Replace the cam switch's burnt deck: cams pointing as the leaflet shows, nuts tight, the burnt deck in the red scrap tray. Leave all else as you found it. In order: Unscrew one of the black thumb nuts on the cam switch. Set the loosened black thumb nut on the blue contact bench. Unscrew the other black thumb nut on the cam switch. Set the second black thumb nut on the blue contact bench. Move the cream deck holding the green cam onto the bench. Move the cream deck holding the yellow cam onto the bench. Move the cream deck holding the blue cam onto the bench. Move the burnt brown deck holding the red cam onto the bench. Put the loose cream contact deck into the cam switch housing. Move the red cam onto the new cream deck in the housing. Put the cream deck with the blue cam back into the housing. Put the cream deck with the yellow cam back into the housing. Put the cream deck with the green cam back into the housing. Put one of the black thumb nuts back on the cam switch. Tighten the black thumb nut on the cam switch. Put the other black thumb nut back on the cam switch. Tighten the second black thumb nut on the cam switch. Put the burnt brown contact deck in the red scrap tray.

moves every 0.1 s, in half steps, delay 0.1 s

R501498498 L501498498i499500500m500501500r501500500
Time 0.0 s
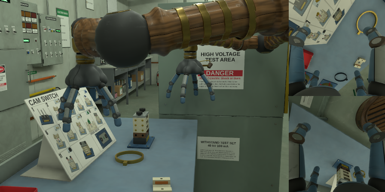C510 R554565608500600500458500409195t500390679i609500679m500609679r391500679e655503637 L454562491500600500542500591195t500610679i610500679m500390679r390500679e492500394

R499494497500504500500t500506500i494500500m500494500r506500500 L505498491500504500500t500494500i494500500m500506500r506500500
R497486496500512500500t500512500i489500500m500489500r511500500 L512494481500508500500t500488500i488500500m500511500r512500500
R487478491502526501500t500511500i489500500m500489500r511500500 L522490462500516500500t500489500i489500500m500511500r512500500
R472472484502542501500t500508500i489500500m500489500r511500500 L530484441500528500500t500492500i489500500m500511500r511500500
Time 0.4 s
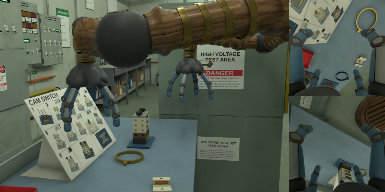C510 R554563608500600500451500413181t500400679i601500679m500601679r399500679e654503637 L455561488500600500547500589181t500600679i600500679m500399679r400500679e492500392

R456474475500554500500t500505500i489500500m500489500r511500500 L534482425500536500500t500494500i489500500m500511500r511500500e521492430
R442478468500560500500t500505500i489500500m500489500r511500500 L532482420501540498500t500495500i489500500m500511500r511500500e524490427
R434486466500562500500t500506500i489500500m500489500r511500500 L527486417501542498500t500494500i489500500m500511500r511500500e528492429
R431490464500562500500t500507500i489500500m500489500r511500500e414490492 L521486416499546497500t500493500i489500500m500511500r511500500e530492432
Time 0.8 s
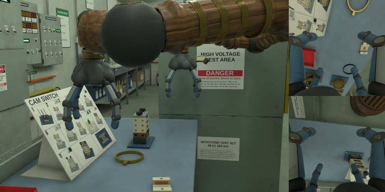C510 R543558603500600500420500440160t500408679i587500679m500587679r413500679e643503637 L462557473499600500569500572159t500592679i587500679m500413679r414500679e497498377

R431494464500560500500t500508500i489500500m500489500r511500500e418462494 L513488417498548499500t500492500i489500500m500511500r511500500e530490437
R430496466500558500500t500508500i489500500m500489500r511500500e420464490 L506490418500550500500t500491500i489500500m500511500r511500500e531488440
R430496466501558503500t500509500i489500500m500489500r511500500e421490482 L502492418499550497500t500491500i488500500m500512500r512500500
R431498464501558503500t500509500i489500500m500489500r511500500e424508477 L502492418499550497500t500491500i488500500m500512500r512500500
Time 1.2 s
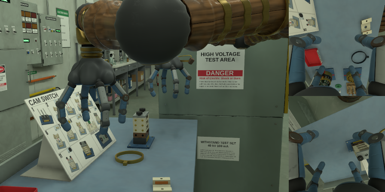C510 R527558596501600500402501482136t500418679i574500679m500574679r426500679e625497635 L464556455499600501591500542135t500582679i573500679m500427679r427500679e505496360

R430498466499558502500t500509500i488500500m500488500r512500500e420504472 L501492420500552500500t500491500i488500500m500512500r511500500
R430498466499558502500t500509500i488500500m500488500r512500500 L501494420500552500500t500491500i495500500m500505500r505500500
R430498466501558503500t500510500i488500500m500488500r512500500 L501492420498550499500t500489500i496500500m500505500r504500500
R430500466501558503500t500512500i487500500m500487500r513500500 L504492419498550499500t500488500
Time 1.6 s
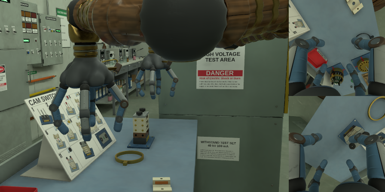C510 R511557588501600500404501527110t500430679i560500679m500560679r440500679e608498629 L464554437500600501600500503112t500570679i562500679m500438679r438500679e514494347

R437506470501554503500t500512500i487500500m500487500r513500500 L503492420498552499500t500496499i490500498m500510498r509500498
R448518473502546501500t500513500i487500500m500487500r513500500e445508467 L503492420500552500500t500486497i476500494m500524494r524500494e543488457
R465526484501530503500t500513499i487500499m500487499r513500499e463508476 L503492420500550500500t500495499i495500499m500505499r506500499e542486458
R488526494501512503500t500513499i487500499m500487499r513500499 L503492420497550501500t500500501i509500502m500491502r492500502e542490461
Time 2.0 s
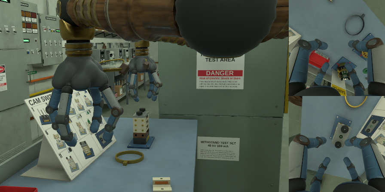C510 R497560581501600500421501561079t500446679i544500679m500544679r456500679e594500622 L464553419500600501593500464082t500556677i546500676m500454676r453500676e524493336

R502518501t500513500i487500500m500487500r513500500 L503492425497550501500e540494466
R504506502499500502500t500512500i495500500m500495500r505500500 L504490428500548500500e538490470
Rt500512500i495500500m500495500r505500500 L503494441500538500500
Rt500506500i498500500r502500500 L502496461498526499500
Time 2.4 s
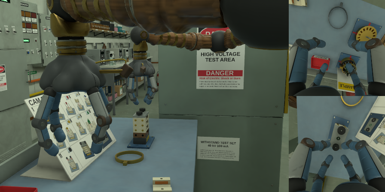C510 R496563581500600500423500563050t500462679i532500679m500532679r468500679e593501621 L464552402500600501574500433098t500559679i559500679m500441679r441500679e535491327

Rt500507497i485500494m500485494r515500494 L501496480498514499500
Rt500502500i498500500m500498500r502500500
R504500502t500504499i495500498m500496498r505500498 L504498502
Rt500514494i484500491m500484491r516500491
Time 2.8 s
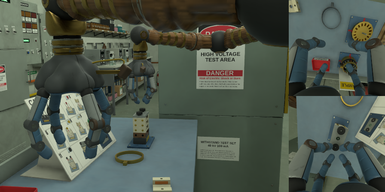C510 R496563581500600500422500563036t500469678i524500677m500524677r476500677e593501621 L464552398501600500568500426099t500559679i560500679m500441679r441500679e538490325

Rt500500501i504500502m500504502r496500502
Rt500500501i500500501m500500501r500500501
Rt500494504i512500506m500512506r487500506
R504496502 L504496502
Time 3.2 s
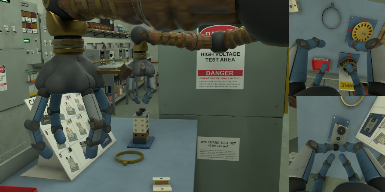C510 R496564581500600500422500563029t500473677i522500676m500522676r478500676e593501621 L464552399501600500568500427099t500559679i560500679m500441679r441500679e538490325

R505496503i506500502m500506502r494500502
hold
hold
R502500501500502500500
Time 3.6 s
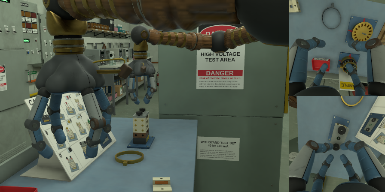C510 R497563581500600500422500563038t500471679i528500679m500528679r472500679e593501621 L464551399501600500568500427099t500559679i560500679m500441679r441500679e538490325

R502500501500510500500
R504500500500522500500
R504502500500542500500
R504506502500562500500
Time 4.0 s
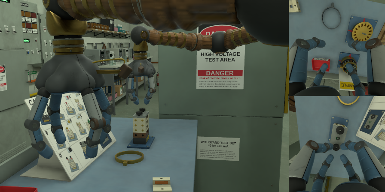C510 R497564581500600500431500572038t500471679i529500679m500529679r472500679e593502621 L464551399501600500568500427099t500559679i560500679m500441679r441500679e538490325

R504508502500576500500e496518494
R504510500500586500500e498516495
R504508502502590501500e499522493
R504508502502590501500e498526490
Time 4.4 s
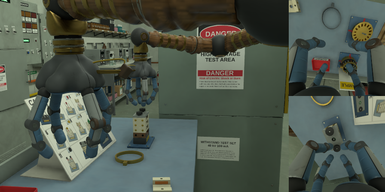C510 R497566581501600500484500599038t500471679i529500679m500529679r472500679e593506620 L464551399501600500568500427099t500559679i560500679m500441679r441500679e538490325

R504508500500590500500e498526490
R504508502499586502500e498526490
R504514500500572500500e498526490
R504518502500552500500e497520492
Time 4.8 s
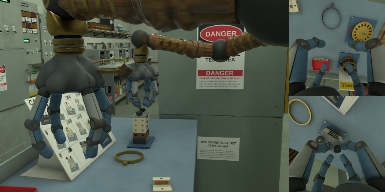C510 R497568581500600500548500588038t500471679i529500679m500529679r472500679e594512618 L464551399501600500568500427099t500559679i560500679m500441679r441500679e538490325

R504522500500528500500
R504518502
R502510501
hold
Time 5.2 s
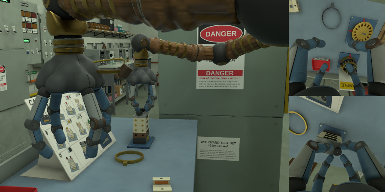C510 R497572582501600500563500577038t500471679i529500679m500529679r472500679e594515617 L464551399501600500568500427099t500559679i560500679m500441679r441500679e538490325

hold
hold
R504498502t500505500i495500500m500495500r505500500
R503500504500498500500
R503500504500494500500t500505500i495500500m500495500r505500500
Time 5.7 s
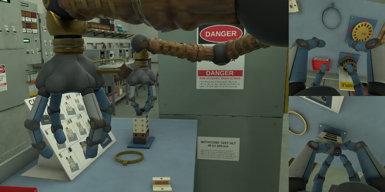C510 R497572581501600500563500578033t500474679i527500679m500527679r473500679e594516617 L464551399501600500568500427099t500559679i560500679m500441679r441500679e538490325

R504498502500490500500t500505500i495500500m500495500r505500500
R504498502499480502500t500502499i496500499m500497499r503500499
R502498501499466502500t500507496i489500494m500488494r511500494
R502498501500438500500t500512493i481500489m500480489r519500489e494480504
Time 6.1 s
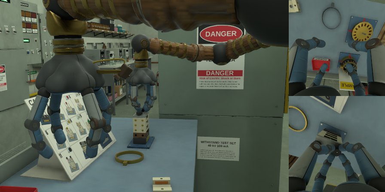C510 R497572582500600500553500585024t500479678i521500679m500522679r478500679e595515617 L464551399501600500568500427099t500559679i560500679m500441679r441500679e538490325

R502498501500414500500t500516491i476500485m501475485r524501485
R503496499500404500500e495476504
R502496501499404502500t500514492i478499487
R502496501499406502500e495472506
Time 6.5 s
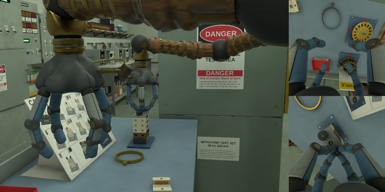C510 R497573582501600500491500600020t500481677i519501677m498521678r480499677e594511619 L464551399501600500568500427099t500559679i560500679m500441679r441500679e538490325

R502496501500406500500
R502496501500406500500
R502496501500406500500e495480502
R502496501500406500500
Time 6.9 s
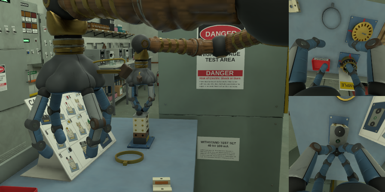C510 R497573582500600500428500570020t500481677i519500677m498520678r480499677e594507620 L464551399501600500568500427099t500559679i560500679m500441679r441500679e538490325

R502496501499406502500e495480502
R502496501497406501500 L504498500
R500496500500406500500
R500496500500406500500m503477486r523503486e489480499
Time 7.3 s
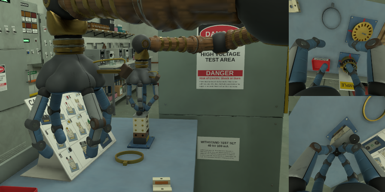C510 R497573582500600500400500505020t500481677i519500677m499520678r480499677e595502621 L464551399501600500568500427099t500559679i560500679m500441679r441500679e538490325

R500496500500406500500
R500496500500406500500
R500496500499406502500e492484498
R500496500499406502500
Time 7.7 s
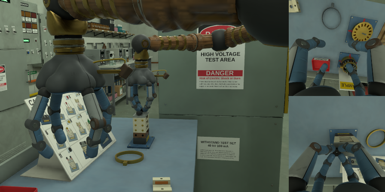C510 R497573582500600500422501438020t500480677i519499677m500520678r480499677e594499622 L464551399501600500568500427099t500559679i560500679m500441679r441500679e538490325

R500496500500406500500
R501496498500406500500m500478486r522502487e493492496
R501496498499406502500
R501496498499406502500e496486500
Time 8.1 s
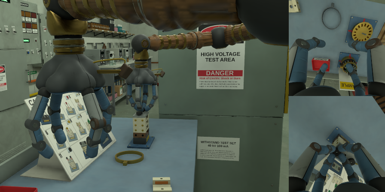C510 R497572582500600500482500402020t500480677i520499678m500520677r480499677e594496622 L464551399501600500568500427099t500559679i560500679m500441679r441500679e538490325

R501496498500406500500
R501496498500406500500
R501496498499406502500e498492499
R501496498499406502500
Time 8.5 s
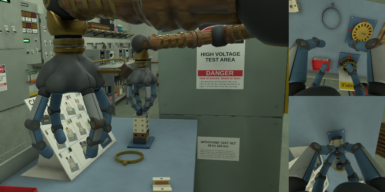C510 R497572582500600500551500414020t500481677i520499678m500520678r481499677e593494622 L464551399501600500568500427099t500559679i560500679m500441679r441500679e538490325

R503496499500406500500e495492497
R503496499498406499500
R501496498498406499500e496492498
R501496498499406502500i477501486m499477486
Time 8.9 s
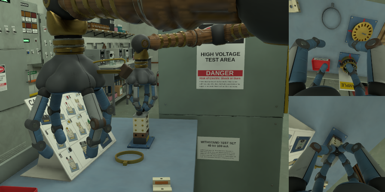C510 R497572582501600500595499468020t500481677i520500678m500520678r481500677e593492622 L464551399501600500568500427099t500559679i560500679m500441679r441500679e538490325

R503498499499418502500e496494498
R503498499499454502500
R503498499500486500500
hold
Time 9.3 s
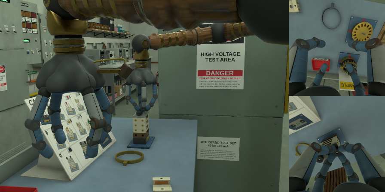C510 R497572582500600500599500516020t500481677i520500678m500520678r480500677e593490623 L464551399501600500568500427099t500559679i560500679m500441679r441500679e538490325

hold
Rt500509495i485500491m500484491r515501492
R503496499499506502500t500502499i496500498m500496498r504500498
R503498499500518500500t500499500i501500500m500501500r499500500
R503498499498536499500t500498500i501500500m500501500r499500500
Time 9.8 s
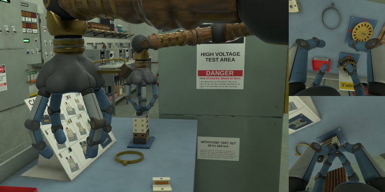C510 R497572582500600500599500515021t500481677i521500678m500521678r480500678e593490623 L464551399501600500568500427099t500559679i560500679m500441679r441500679e538490325

R503498499498560499500t500498500i501500500m499501500r498500500e495504497
R504500500500582500500t500498499i501501499m499501499r498500499
R504498500500592500500t500495500i505501499m499504499r495500500
R504498502500592500500t500494501i506502500m499505500r495500501e497510496
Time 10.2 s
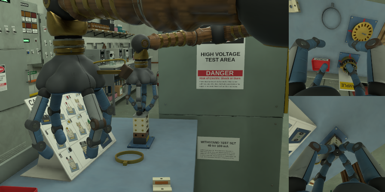C510 R497572582500600500596500472026t500478677i524499678m500524678r478500677e593491623 L464552399501600500568500427099t500559679i560500679m500441679r441500679e538490325

R504500502500592500500i505501501m500504501r495500502
R502500501500592500500i502500501r497500501e497510496
R502500501500592500500t500499501
R504498502502592501500e497510496
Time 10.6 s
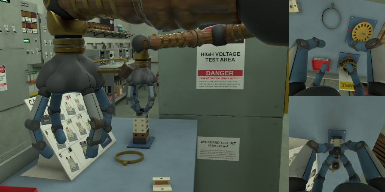C510 R497572582500600499555500416036t500472678i529500679m500528678r472500679e594493622 L464551399501600500568500427099t500559679i560500679m500441679r441500679e538490325

R504498502500594500500
R502498501500594500500e496512495
R503500499500592500500
R503498499500592500500e496510495
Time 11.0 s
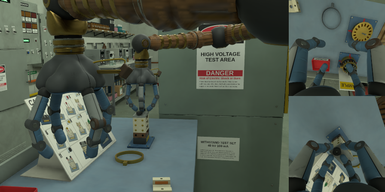C510 R497572582500600500487500401037t500472679i529500679m500528679r472500679e594496622 L464551399501600500568500427099t500559679i560500679m500441679r441500679e538490325

R504498502500592500500
R504498502500592500500e496510495
R502500501500592500500
R502498501500592500500e492512494
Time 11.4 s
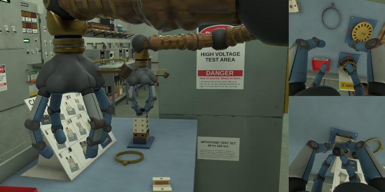C510 R497572582500600500426500433037t500472679i529500679m500528679r472500679e594498622 L464551399501600500568500427099t500559679i560500679m500441679r441500679e538490325

R504500500500594500500
R504498502500596500500e498516495
R502498501499598502500
R502498501500598500500e496516494
